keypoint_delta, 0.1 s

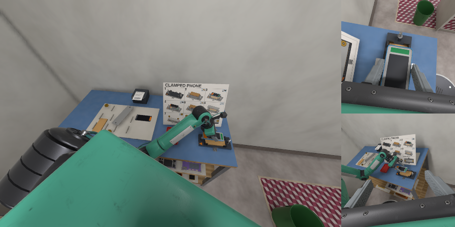R 512 188 4, -46 45 77, 89 18 42, 110. L 266 602 338, 57 82 -7, -14 1 -99, 57. Base. Head 30 50. Camera 1560, 0 77 64, 100 0 0

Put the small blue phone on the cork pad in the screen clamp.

R500500500499500500499500500 L522516497503500518498500483 B500500500
